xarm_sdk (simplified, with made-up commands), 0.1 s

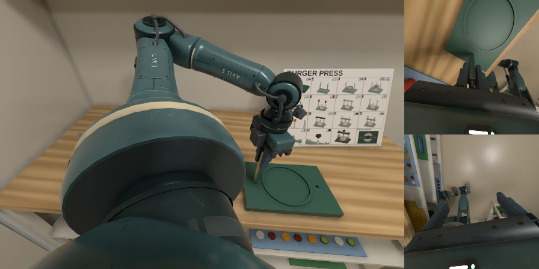R 307 -281 263, 0 0 -100, 0 -100 0, 110. L 309 336 124, 0 0 -100, -7 -100 0, 16. Base. Head 72 39. Camera 55 81 483, 23 74 -64, 95 -30 0
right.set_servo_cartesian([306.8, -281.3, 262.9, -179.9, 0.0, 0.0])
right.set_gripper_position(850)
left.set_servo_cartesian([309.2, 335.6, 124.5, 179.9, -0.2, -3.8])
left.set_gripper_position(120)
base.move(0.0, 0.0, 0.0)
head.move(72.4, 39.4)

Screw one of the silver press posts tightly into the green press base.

right.set_servo_cartesian([307.0, -281.3, 263.0, -179.9, 0.0, 0.0])
left.set_servo_cartesian([310.1, 335.4, 124.5, 179.7, -0.6, -31.8])
left.set_gripper_position(4)
